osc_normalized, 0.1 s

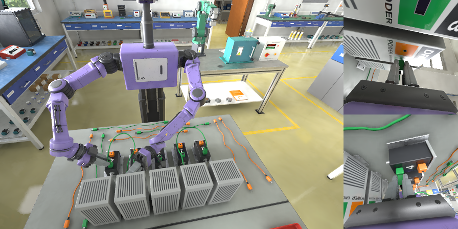R 554 -269 104, -1 66 -75, -100 0 1, 15. L 672 -149 151, 75 -66 0, -1 0 100, 15. Base. Camera 1016 -44 787, -73 15 -66, 18 98 2

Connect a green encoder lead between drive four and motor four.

[0.002, 0.000, 0.001, -0.001, -0.001, 0.004, 0.43, 0.000, 0.000, 0.000, -0.002, -0.004, -0.005, 0.43, 0.000, 0.000, 0.000]
